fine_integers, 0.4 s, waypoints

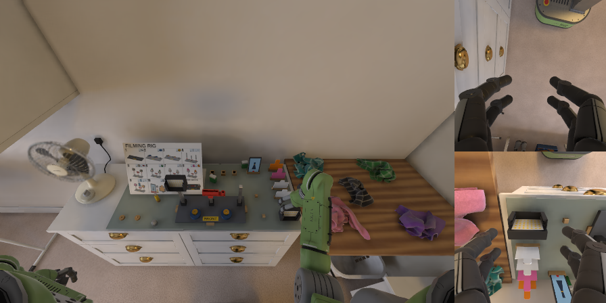R 504 -304 151, 17 1 -99, -4 100 0, 101, tips 18 -59 147, 18 58 147, -18 59 147, -18 -59 147. L 195 549 142, 0 0 -100, -99 -16 0, 59, tips 18 38 146, 18 -37 147, -18 -37 147, -18 37 147. Base. Camera 114 0 884, 72 0 -70, 0 -100 0
50384,-30445,15104,-653,29700,91,10119,1823,-5901,14690,1842,5818,14702,-1842,5911,14729,-1842,-5902,14684,19541,54913,14239,23937,-20287,35,5856,1795,3771,14641,1842,-3685,14657,-1842,-3744,14660,-1843,3748,14678,0,0,0

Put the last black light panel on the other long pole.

51094,-31048,9726,-5,29630,27,10194,1826,-5949,14679,1842,5852,14697,-1842,5946,14723,-1842,-5949,14674,19518,54942,14226,23940,-20289,40,5849,1790,3756,14640,1842,-3722,14666,-1842,-3752,14656,-1842,3773,14662,5,-6,-1
